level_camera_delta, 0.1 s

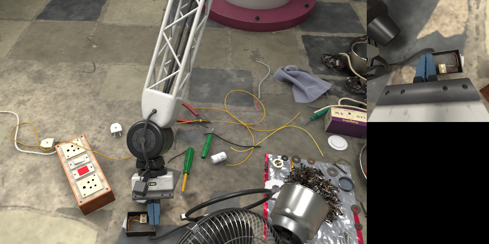R -73 702 302, 4 67 -74, -100 0 -5, 1. Camera 746, 0 76 65, 100 1 0

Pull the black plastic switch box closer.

R508501515500486500499
